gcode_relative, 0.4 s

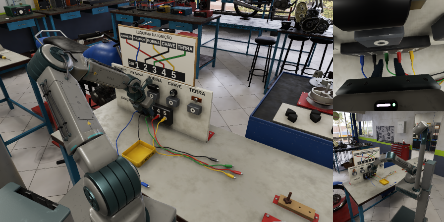R 605 196 99, 46 -11 -88, -21 -98 1, 30. Base. Camera -230 -280 714, 77 35 -54, 41 -91 -1

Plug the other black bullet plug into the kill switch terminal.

G91 G1 X-27.2 Y-65.1 Z6.0 A0.0 B0.5 C-10.2 S29.8
